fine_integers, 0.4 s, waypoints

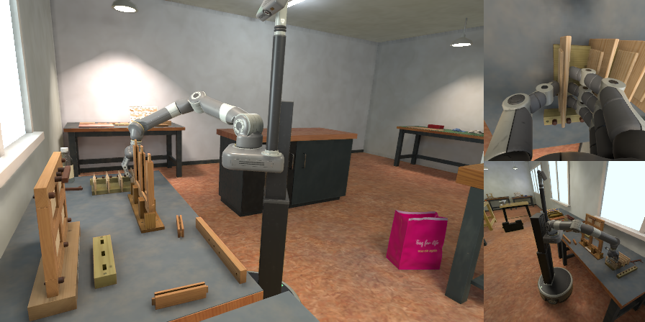R 752 -170 88, 12 8 -99, 83 54 15, 9, tips 0 -19 175, 30 13 178, 0 14 178, -30 14 177. Base. Camera -32 1397 567, 8 -97 -22, -99 -9 5
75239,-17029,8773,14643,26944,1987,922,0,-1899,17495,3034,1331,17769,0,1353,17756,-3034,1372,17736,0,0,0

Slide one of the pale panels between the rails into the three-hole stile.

75283,-16337,13503,14715,26936,2035,0,0,108,16589,3034,335,17371,0,456,17401,-3034,471,17385,1,0,-3
